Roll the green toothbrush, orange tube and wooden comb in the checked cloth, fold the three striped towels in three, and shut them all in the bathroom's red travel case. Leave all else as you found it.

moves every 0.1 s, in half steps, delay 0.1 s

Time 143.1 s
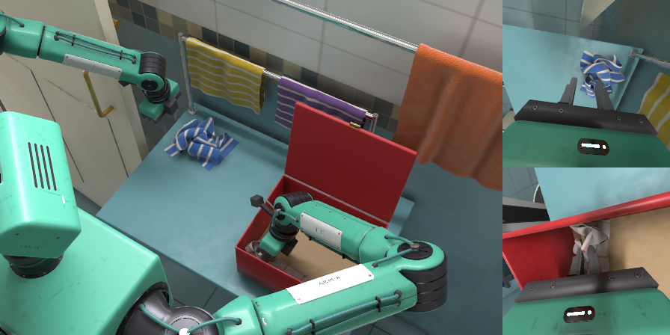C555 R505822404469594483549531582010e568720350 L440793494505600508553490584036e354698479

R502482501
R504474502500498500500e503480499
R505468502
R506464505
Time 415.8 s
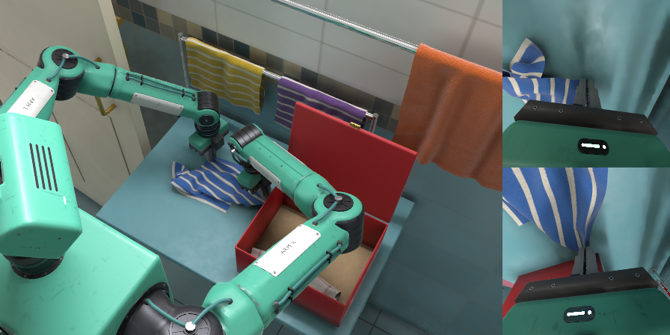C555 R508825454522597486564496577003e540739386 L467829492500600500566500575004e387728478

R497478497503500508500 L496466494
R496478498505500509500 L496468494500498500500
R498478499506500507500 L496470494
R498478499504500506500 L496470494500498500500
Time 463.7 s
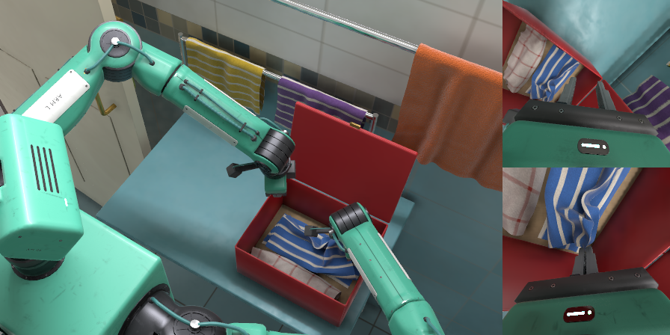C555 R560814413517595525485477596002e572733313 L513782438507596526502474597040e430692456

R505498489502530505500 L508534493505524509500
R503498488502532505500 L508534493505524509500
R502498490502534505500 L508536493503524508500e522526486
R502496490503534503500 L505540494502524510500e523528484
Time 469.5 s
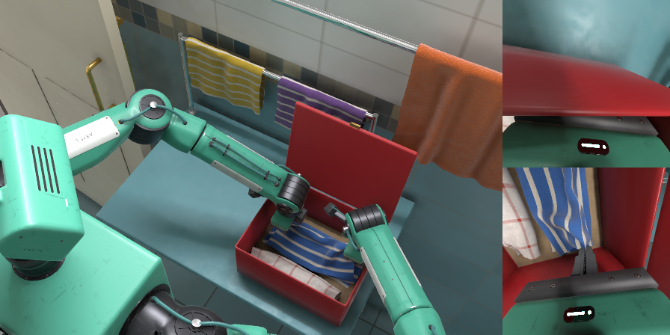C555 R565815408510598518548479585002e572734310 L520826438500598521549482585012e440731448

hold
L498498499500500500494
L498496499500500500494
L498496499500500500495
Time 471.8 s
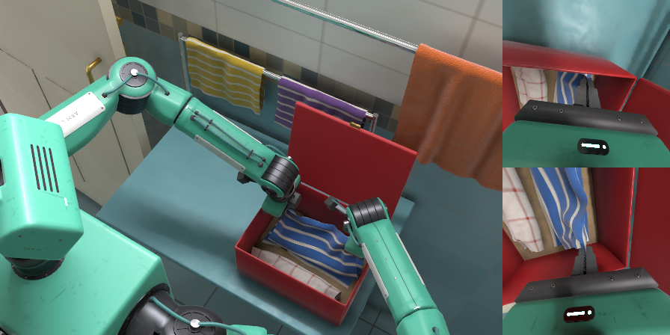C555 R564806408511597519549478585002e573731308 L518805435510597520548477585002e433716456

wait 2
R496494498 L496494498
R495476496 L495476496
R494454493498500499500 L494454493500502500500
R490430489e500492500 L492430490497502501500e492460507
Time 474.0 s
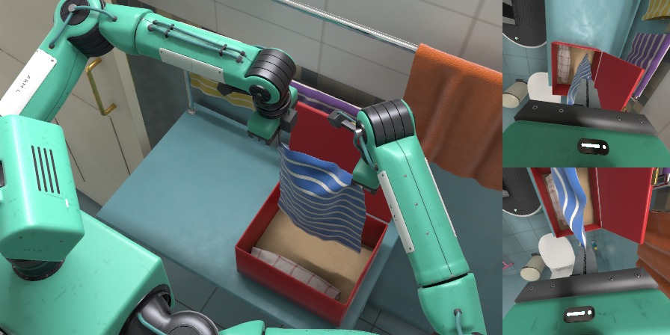C555 R555723399507599511550487586002e574706310 L509722426506599511551487585002e421674456

R443430496494500504500e490432522 L445432495494500504500
R435462499494502504500e489442519 L436462502494500504500
R428488505494502504500e488448521 L427488506494500504500
R418498511494502504500e491462535 L417498513494500504500
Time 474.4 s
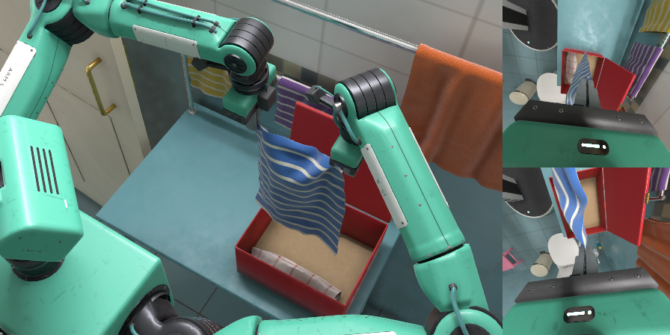C555 R543711398505600506551492586002e572692314 L497710425504600507551492586002e412667458

R408498515e490472551 L409498518496502505500
R399500520497500503500e487472562 L401498521496502505500
R394500520496500505500 L395498523497502503500
R392498519494502504500 L393498522495502502500
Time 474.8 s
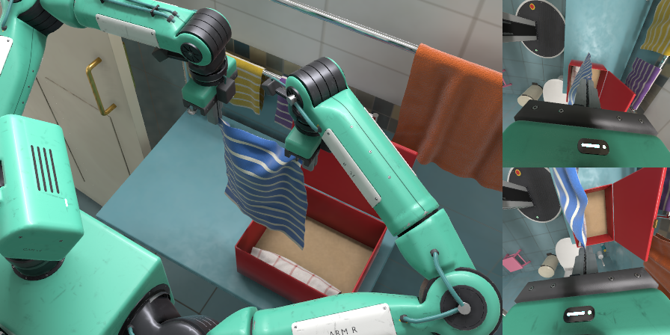C555 R523711402503600503552496586002e570684324 L478710430502600504552496585002e396668466

R393500518496502505500 L396498521494500504500
R399502516497500503500 L400500518496500505500e410514519
R403504511497500503500 L402504513496500505500e410514514
R402514508496500505500 L401512510496500505500e409522512
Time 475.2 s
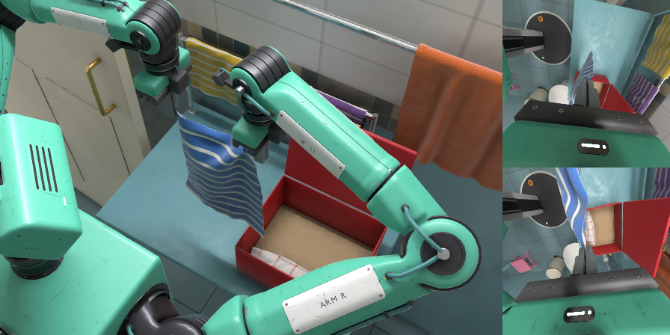C555 R501711406501600500552500585002e565677340 L456710434500600501552499585002e375672471

R399524509496500505500 L399524509496500505500e407534511
R405536507497500503500 L402534508496500505500e406540508
R412542504497500503500 L411542504497500503500e413540503
R429550497497500503500 L427550496497500503500e429540501
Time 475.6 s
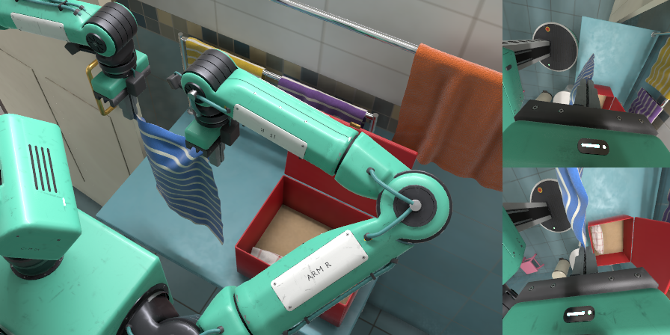C555 R480718408499600497552503585002e557673355 L435716436498600498552503585002e355678473

R445558491497500503500 L443556490497500503500e445540501
R458574486 L456572487497500503500e455544502
R467586485499500502500e494548541 L466584489e465548504
R479588493e500556535 L478588495e478548505
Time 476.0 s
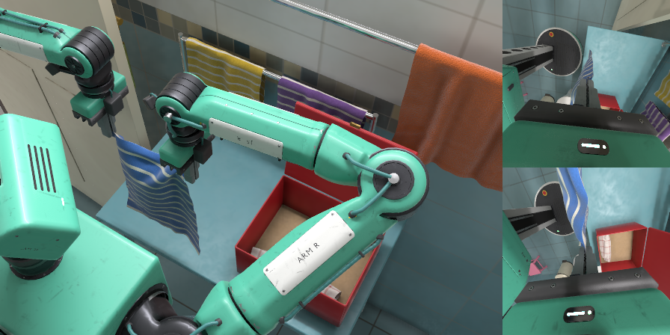C555 R468732407498600494552506585002e552676366 L422731435497600495552506585002e341686473

R494586504e502550525 L492586503e490546507
R513580524505500498500 L513580524506500496500e500542509
R530574544511500494500 L529574544510500493500e505538509
R537568554514500493500 L535568553512500492500
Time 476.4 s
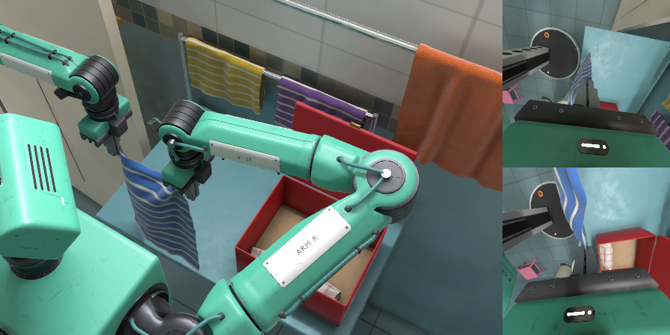C555 R468751410499600497552504585002e552686372 L423750439498600498552503585002e338696475

R537566554512500492500 L537566554512500492500
R536564556512502492500 L537564554512502492500
R536560556512500492500 L535562558512500492500
R538560557511500494500 L537560558512500492500
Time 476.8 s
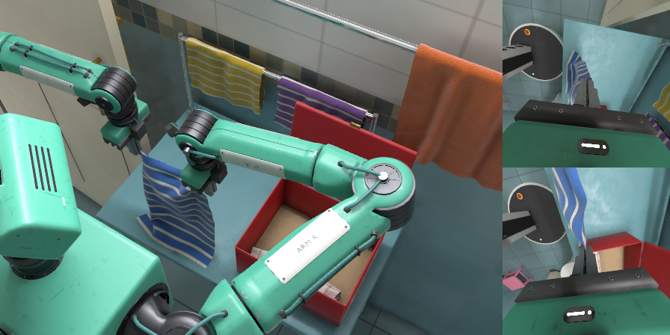C555 R476766423504600505552493585002e553694374 L430765451503600505553494585002e341704476

R537560558511500494500 L537560558512500492500
R537562558511500494500e498530510 L538562557512500492500e522526505
R536562556511500494500 L536564556511500494500e525524507
R534562555511500494500 L536562556510500493500
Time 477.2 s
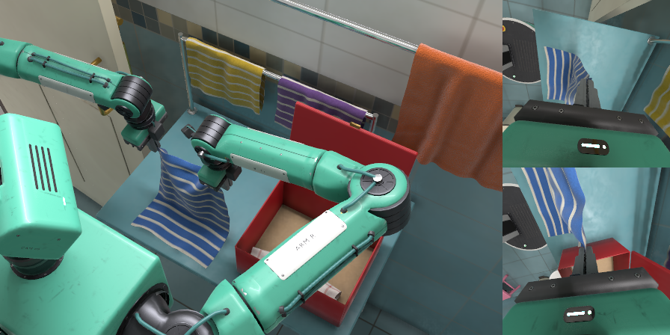C555 R484780436509599512552485584002e553702376 L438779464507599513552485584002e344711478

R535564553509500495500 L536562556510500493500
R537564554509500495500 L536564556510500493500
R536564556509500495500 L536564556509500495500
R534564555509500495500 L536562556509500495500
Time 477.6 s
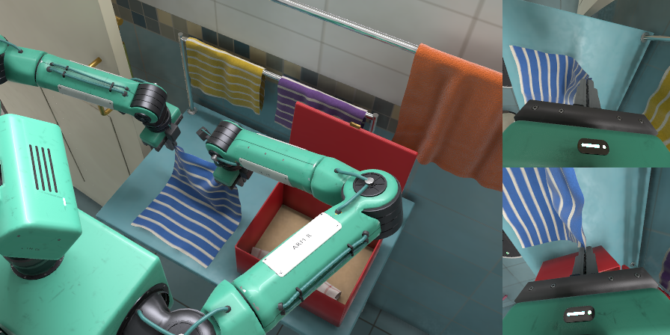C555 R492795448512598518551478583002e552710379 L446793476511598519551478583002e350718479

R536562556511500496500 L535562558510500493500e539530502
R538560557511500496500 L536562556510500493500
R537560558509500495500 L537560558510500493500
R537562558510500493500 L539562559510500493500
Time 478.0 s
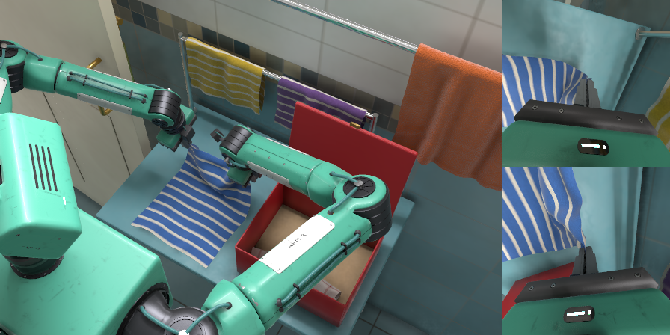C555 R500809461515596524550472582002e549719382 L453808489514596525551472581002e356725479

R535558558510500493500e472538523 L539558559509500495500
R533550552508500497500e473534521 L535550553506500496500
R530540546 L530540546
R524530535 L523530537
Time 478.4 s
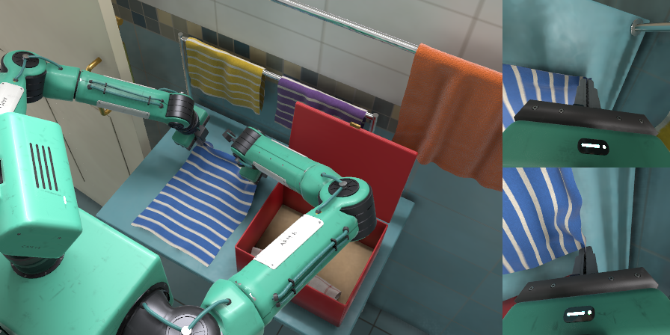C555 R507822473518594528549466580002e543727386 L461820501517594529550467580002e365732479

R516518527 L519518526
R509508513 L509506513
hold
hold
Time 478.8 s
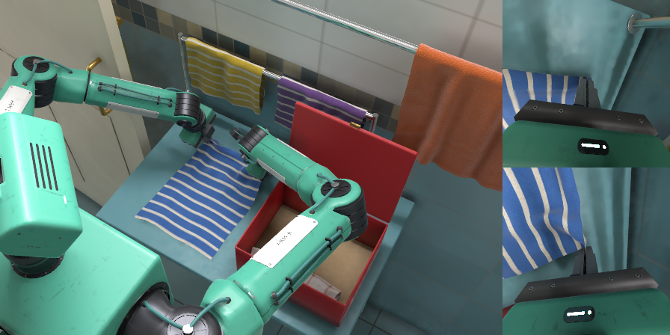C555 R510826478518594528549466580002e540731388 L464824506517594529550466580002e370736478

hold
L501498498
hold
R501498498 L502498496
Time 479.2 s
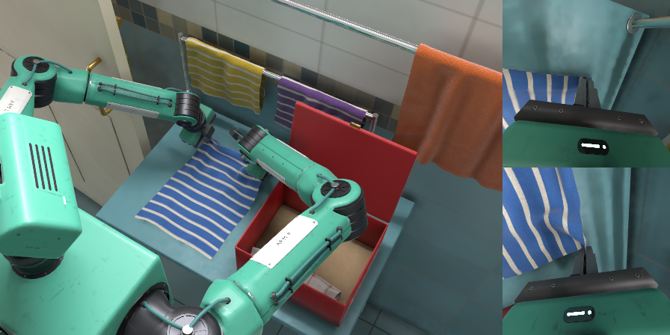C555 R510826478518594529549466580002e540731388 L464824506517594529550466580002e370736478

R502498496 L502498496
L502498496
hold
L501498498
hold
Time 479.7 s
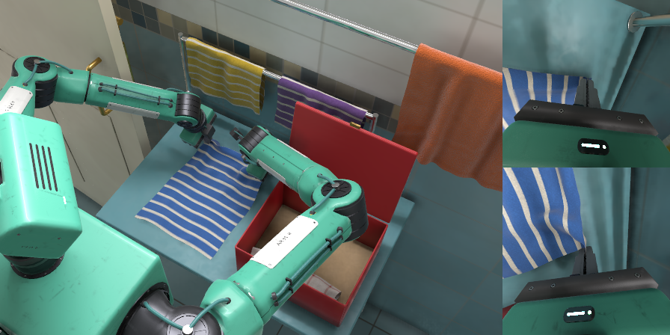C555 R511826477518594529549466580002e540731388 L464824506517594529550466580002e370736478

hold
R499490497500500500523 L497492497501498498523
R498480495500502500536 L496484494498498499536
R494468489496502505500 L492472488494500504500
R489464482487500509511 L489464482488500508537
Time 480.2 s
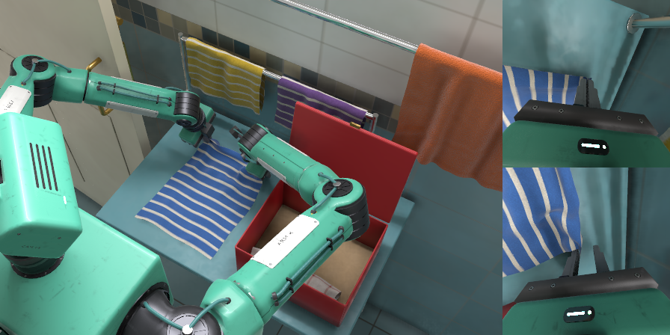C555 R510823477518594528550467580038e541730388 L464822506517594528549467581002e369735478

R483474470482500511500 L482472472482500511500e505480504
R475488462479500512500 L474486464478500514500e501484503
R472496459478500514500 L470496460478500514500
R471500456478500514500 L470498460479500512500
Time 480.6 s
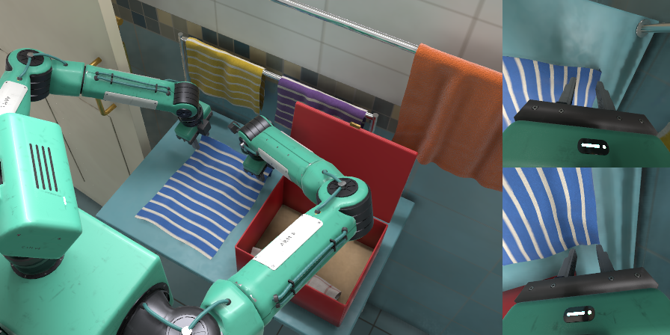C555 R506819471509598515552483584039e542728387 L459818499509599515551483584039e369731479

R474510460482500511500 L475510462482500511500
R480522467485500509500 L479522469485500509500
R488532477489500506500 L488532479490500507500
R494534489 L494534489494500504500
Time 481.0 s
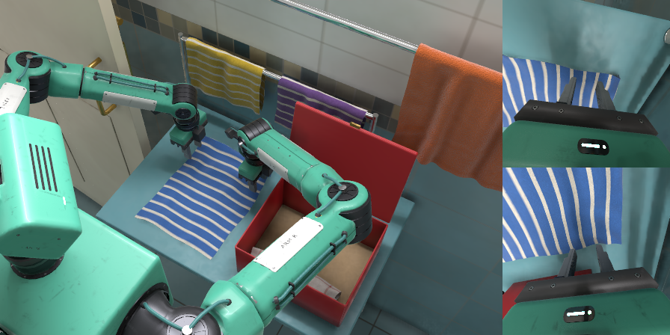C555 R501822463501600502553498585039e542730387 L454821492501600502552497585039e368732479

R496526494 L499526493
R500518496 L497518497
R501508498
hold
